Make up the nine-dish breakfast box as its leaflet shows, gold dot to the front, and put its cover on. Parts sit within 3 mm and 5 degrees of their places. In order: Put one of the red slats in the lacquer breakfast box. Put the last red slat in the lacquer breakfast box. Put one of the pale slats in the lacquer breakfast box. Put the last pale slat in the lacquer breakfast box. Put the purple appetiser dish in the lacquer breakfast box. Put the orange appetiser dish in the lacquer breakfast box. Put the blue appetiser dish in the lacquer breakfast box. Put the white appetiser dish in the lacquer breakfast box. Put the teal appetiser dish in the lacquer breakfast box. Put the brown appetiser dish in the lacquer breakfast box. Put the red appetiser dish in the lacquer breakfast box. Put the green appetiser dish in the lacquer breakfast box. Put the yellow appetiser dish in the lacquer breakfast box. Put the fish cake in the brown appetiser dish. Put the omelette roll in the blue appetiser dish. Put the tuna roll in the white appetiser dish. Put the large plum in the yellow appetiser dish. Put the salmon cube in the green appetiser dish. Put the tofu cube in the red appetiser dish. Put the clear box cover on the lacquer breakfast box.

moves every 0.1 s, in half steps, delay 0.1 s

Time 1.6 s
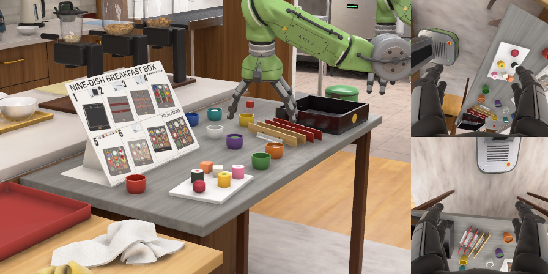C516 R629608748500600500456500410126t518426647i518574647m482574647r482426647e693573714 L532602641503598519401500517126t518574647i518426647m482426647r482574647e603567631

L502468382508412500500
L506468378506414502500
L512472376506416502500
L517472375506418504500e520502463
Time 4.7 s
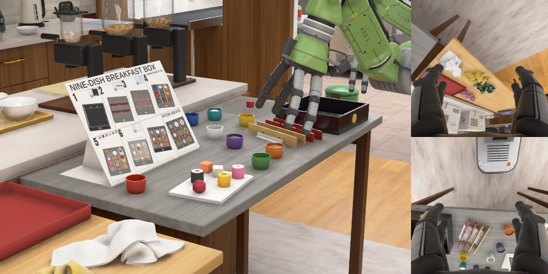C516 R614608751500600500452500412126t518426647i518574647m482574647r482426647e678573715 L530581558463593490526500403126t518574647i518426647m482426647r482574647e599570607

B555524479
B551522481
B544519483
B535515487
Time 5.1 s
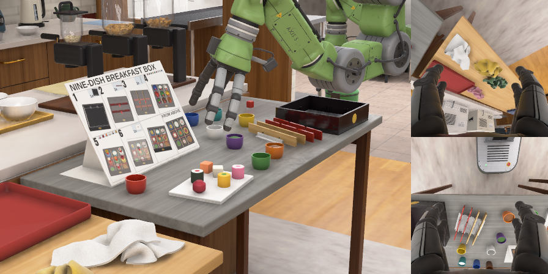C516 R592608757500600500446500416126t518426647i518574647m482574647r482426647e652573716 L495582570463593493520500402126t518574647i518426647m482426647r482574647e565570615

B524510491
B511505496
hold
hold
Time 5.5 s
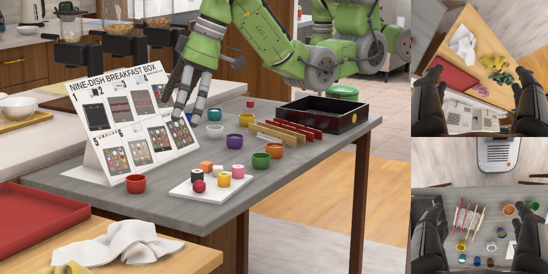C516 R586608759500600500445500416126t518426647i518574647m482574647r482426647e646573717 L486582574464593493518500402126t518574647i518426647m482426647r482574647e558570617

hold
hold
hold
hold
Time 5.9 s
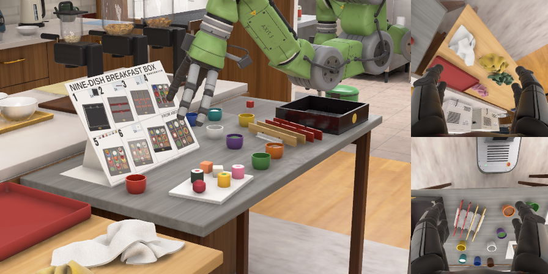C516 R588608758500600500445500416126t518426647i518574647m482574647r482426647e646573717 L488581573463593493518500402126t518574647i518426647m482426647r482574647e557570617

hold
hold
hold
hold
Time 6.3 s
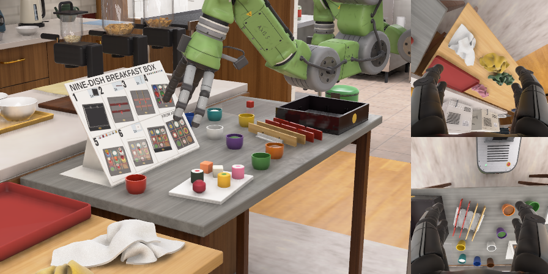C516 R587608758500600500445500416126t518426647i518574647m482574647r482426647e646573717 L487581573463593493518500402126t518574647i518426647m482426647r482574647e557570617

R492506508t500504500i500496500m500496500r500504500
R477514519t500510500i500490500m500490500r500510500
R462524530t500512500i500488500m500488500r500512500
R454534542500504500500t500510500i500489500m500489500r500511500
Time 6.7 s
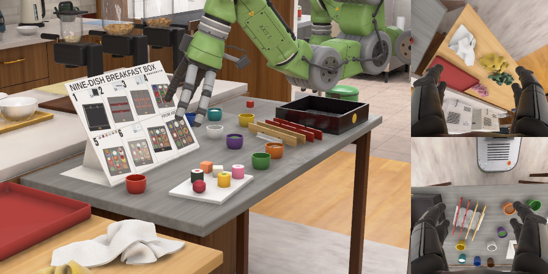C516 R584610761500600500445500416118t518433647i518567647m482567647r482433647e644574719 L488581573463593493518500402126t518574647i518426647m482426647r482574647e557570617

R451544560500510502500t500507500i500489500m500489500r500511500
R458552578500518502500t500506500i500489500m500489500r500511500e444534545
R469556587502528502500t500505500i500489500m500489500r500511500
R481554587502532502500t500506500i500489500m500489500r500511500e462524542
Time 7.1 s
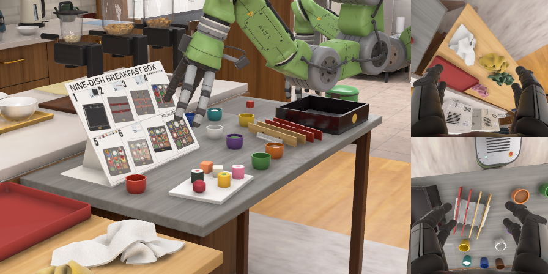C516 R573622776501600499435500424092t518444647i518552647m482552647r482448647e629582730 L488581573463593493518500402126t518574647i518426647m482426647r482574647e557570617

R490546578502530502500t500507500i500489500m500489500r500511500
R495538564502524502500t500508500i500489500m500489500r500511500
R498526546504518502500t500508500i500489500m500489500r500511500
R498516530504512502500t500509500i500488500m500488500r500512500
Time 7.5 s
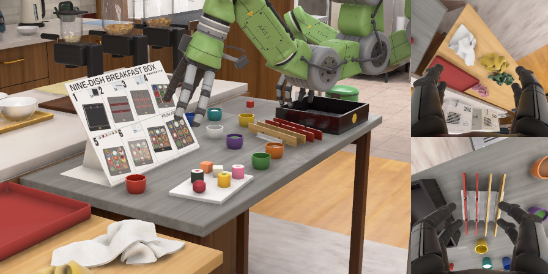C516 R571629789501600499423500436074t518451647i518541647m482541647r482459647e624585736 L488581573463593493518500402126t518574647i518426647m482426647r482574647e557570617

R501508514502506502500t500509500i500488500m500488500r500512500
Rt500509500i500487500m500487500r500513500
Rt500511500i500487500m500487500r500513500
Rt500512499i500487499m500487499r500513499
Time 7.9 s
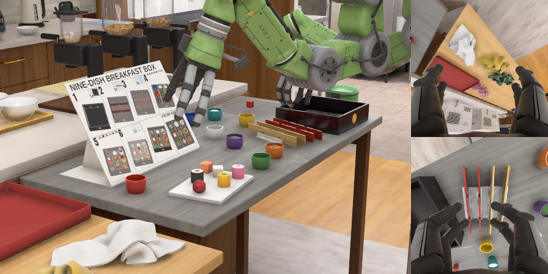C516 R571631792500600500421500439046t518464647i518525647m482525647r482475647e623587738 L488581573463593493518500402126t518574647i518426647m482426647r482574647e557570617

Rt500513499i500494499m500494499r500506499
Rt500513500i500495500m500495500r500505500
Rt500512500i500497500m500497500r500503500
Rt500502500i500494499m500494499r500506499
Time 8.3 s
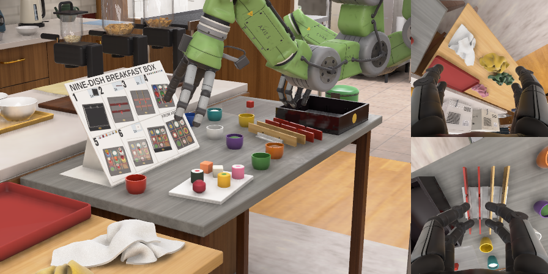C516 R571631792500600500421500439025t518478647i518518647m482518647r482482647e623587738 L488581573463593493518500402126t518574647i518426647m482426647r482574647e557570617

R504498500t500509496i500483493m500483493r500517493
Rt500502499i500498499m500498499r500502499
Rt500509498i500492497m500492497r500508497
Rt500497503i500509504m500509504r500491504
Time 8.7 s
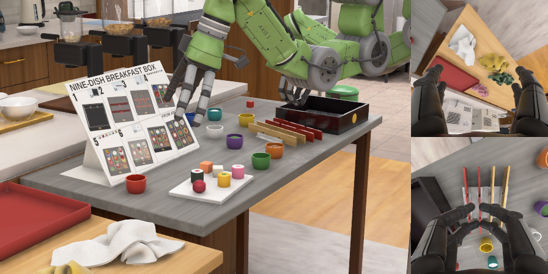C516 R571631792500600500421500439008t518485645i518509644m482509644r482491644e623587738 L488581573463593493518500402126t518574647i518426647m482426647r482574647e557570617

R500510504t500498501i500503502m500503502r500497502
R496526508t500497502i500508503m500508503r500492503
R493544514i500504501m500504501r500496501
R489560517
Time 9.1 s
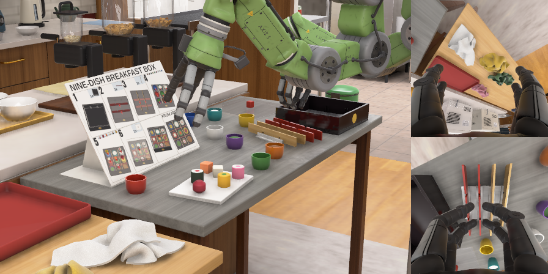C516 R570635793500600500421500439014t518484646i518514646m482514646r482486646e623588739 L488581573463593493518500402126t518574647i518426647m482426647r482574647e557570617

R489568517
R493562512
R498550508
R500538502
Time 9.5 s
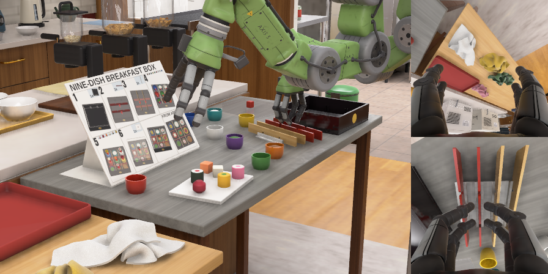C516 R568648796500600499421500439016t518484647i518516647m482516647r482484647e621592741 L488581573463593493518500402126t518574647i518426647m482426647r482574647e557570617

R502526500
hold
hold
hold
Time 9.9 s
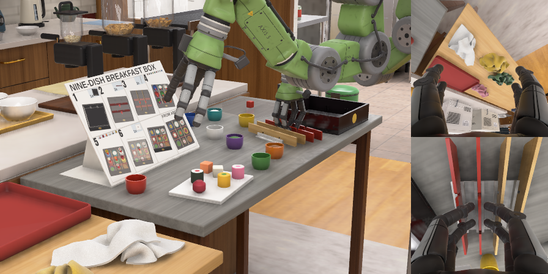C516 R568653796500600500421500439016t518484647i518516647m482516647r482484647e621594741 L488581573463593493518500402126t518574647i518426647m482426647r482574647e557570617

Rt500503500i500497500m500497500r500503500
Rt500506500i500495500m500495500r500505500
Rm500495500r500505500
Rt500506500i500495500m500495500r500505500
Rt500506500i500495500m500495500r500505500
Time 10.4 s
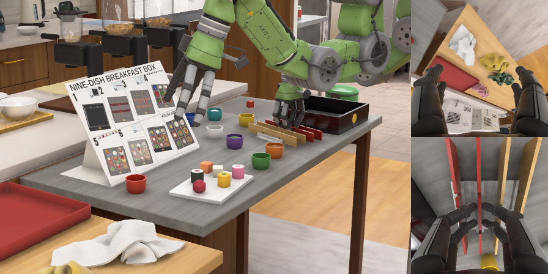C516 R568653796500600500421500439006t518489647i518512647m482512647r482488647e621594741 L488581573463593493518500402126t518574647i518426647m482426647r482574647e557570617

Rt500506500i500495500m500495500r500505500
Rt500501500i500499500m500497500r500505500
Rt500506497i500491496m500492496r500508496
Rt500516491i500477488m500478488r500521488
Rt500524485i500466478m500467478r500532478
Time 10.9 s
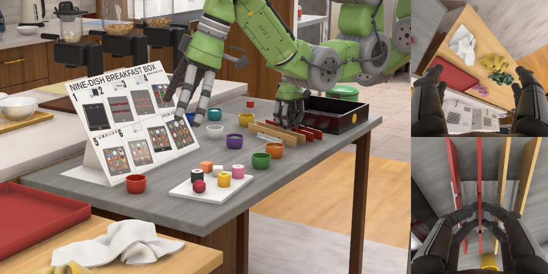C516 R568653796500600500421500439001t518493647i518510647m482509647r482492647e621594741 L488581573463593493518500402126t518574647i518426647m482426647r482574647e557570617

R502500500t500526484i500464476m500465476r500534477
R502496500t500525485m500466477r500533478
R502480500t500524485
R502462500
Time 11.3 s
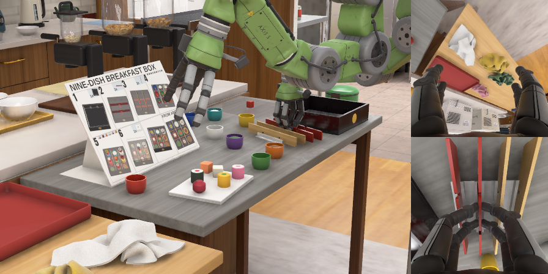C516 R568652796500600500421500439000t518494646i518509646m482508646r482493646e621594741 L488581573463593493518500402126t518574647i518426647m482426647r482574647e557570617

R504438500
R508422502500504500500
R527420521500516498500
R550434545498532498500
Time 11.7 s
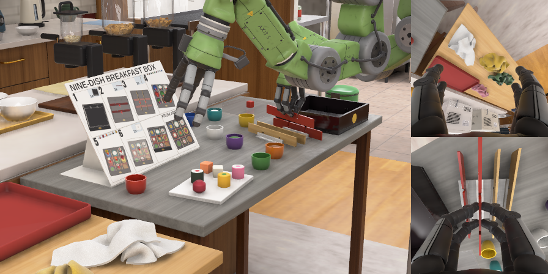C516 R569638797499600501419500441000t518494646i518509646m482508646r482493646e621591741 L488581573463593493518500402126t518574647i518426647m482426647r482574647e557570617

R573460568498550500500
R590486583498562500500
R598498589500566498500
R600500589500566498500
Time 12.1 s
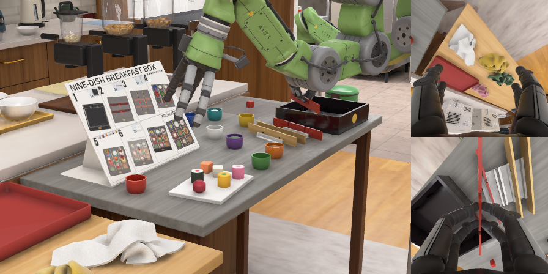C516 R587631814499600500402499481000t518494646i518509646m482508646r482493646e624587749 L488581573463593493518500402126t518574647i518426647m482426647r482574647e557570617

R598500587500566500500
R594502583500564500500
R580508570502554498500
R563516553502542498500e514494533
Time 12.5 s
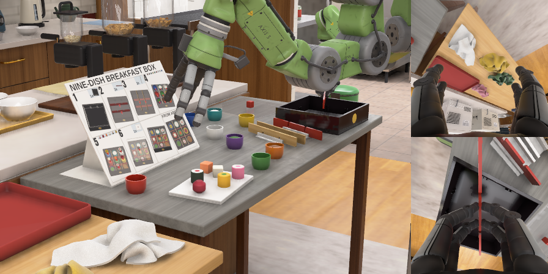C516 R606632831499600499404500526000t518494646i518509646m482508646r482493646e628587760 L488581573463593493518500402126t518574647i518426647m482426647r482574647e557570617

R536524532502526498500
R515528511
R504520500
R500504498502500500500
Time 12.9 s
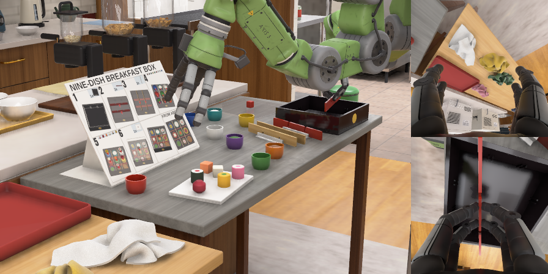C516 R611638836500600499407500537000t518494646i518509646m482508646r482493646e629587762 L488581573463593493518500402126t518574647i518426647m482426647r482574647e557570617

hold
hold
hold
hold
R504504500500498500500
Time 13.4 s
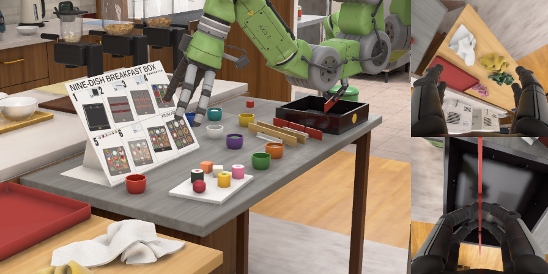C516 R611637836500600500407500537000t518494646i518509646m482508646r482493646e629587762 L488581573463593493518500402126t518574647i518426647m482426647r482574647e557570617

R504508500500496500500
R504510500
R502512500502502500500
R502518500502512500500
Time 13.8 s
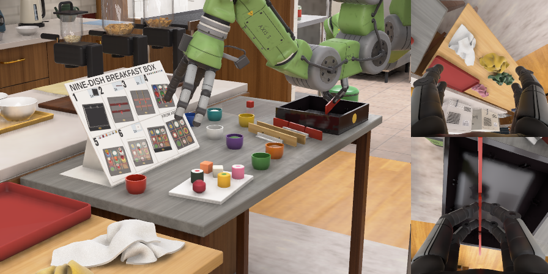C516 R611640836500600500407500537000t518494646i518509646m482508646r482493646e629588762 L488581573463593493518500402126t518574647i518426647m482426647r482574647e557570617

R500520498500524500500
R500518500500530500500
R500518500500528500500
R500516500500518500500
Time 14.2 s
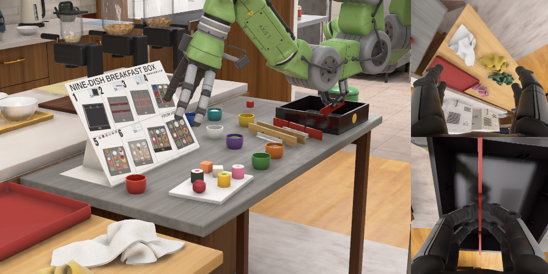C516 R611644836500600500416500554000t518494646i518509646m482508646r482493646e629590762 L488581573463593493518500402126t518574647i518426647m482426647r482574647e557570617

R500514502500508502500
R502510502
R504506500
R506502498
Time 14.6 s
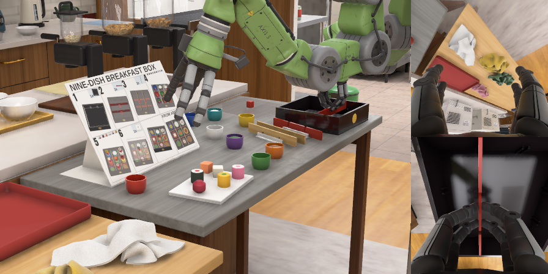C516 R610646836500600500418500557000t519494646i518509646m482508646r482493646e629591762 L488581573463593493518500402126t518574647i518426647m482426647r482574647e557570617

R506502496
R508502496
R508502496
R506500496
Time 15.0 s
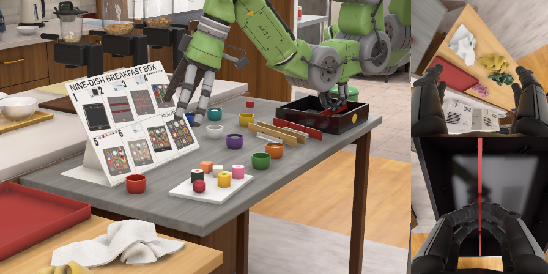C516 R611647836499600500417499556000t519494646i518509646m482508646r482493646e629591761 L488581573463593493518500402126t518574647i518426647m482426647r482574647e557570617

R506502494
R504502496
R500502498
R498502500500500498500
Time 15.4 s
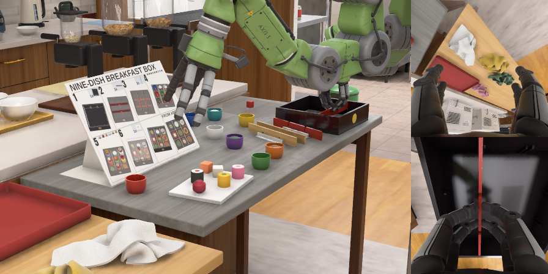C516 R611647835499600500418499557000t519494646i518509646m482508646r482493646e629591761 L488581573463593493518500402126t518574647i518426647m482426647r482574647e557570617

R498500502
R498500502t500523486i500464475m500466478r500532479
R498500502
R500502500
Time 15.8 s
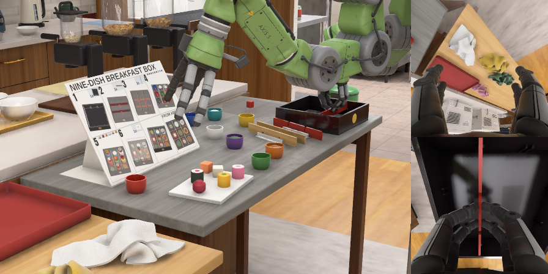C516 R611647836500600500418500557000t519494646i518509646m482507646r482493646e629591761 L488581573463593493518500402126t518574647i518426647m482426647r482574647e557570617

R504502498
R504504498
hold
R502502500
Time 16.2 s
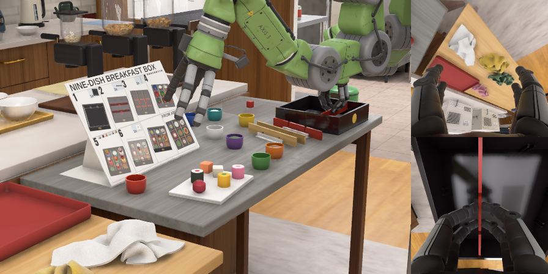C516 R611648836500600500418500557000t519494646i518508646m482507646r482493646e629591761 L488581573463593493518500402126t518574647i518426647m482426647r482574647e557570617

hold
hold
hold
R502508500
R502518500
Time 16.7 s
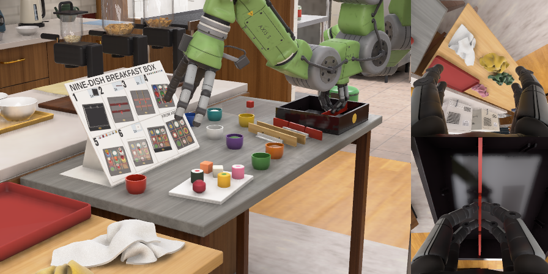C516 R611648836500600500418500557000t519494646i518508646m482507646r482493646e629591761 L488581573463593493518500402126t518574647i518426647m482426647r482574647e557570617

R502522500
R502520500
R502512500
hold
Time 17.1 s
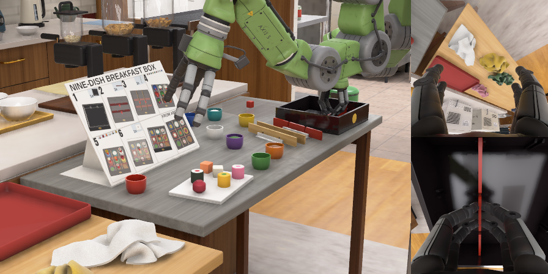C516 R611653836500600500418500557000t519494646i518508646m482507646r482493646e629593761 L488581573463593493518500402126t518574647i518426647m482426647r482574647e557570617

hold
Rt500518490i500472483m500474485r500526485
Rt500506497i500490496m500490496r500509496
Rt500499500i500501500m500501500r500499500
Rt500499500m500501500r500499500
Rt500499500i500501500m500502500r500499500
Rt500498500i500501500m500502500r500498500
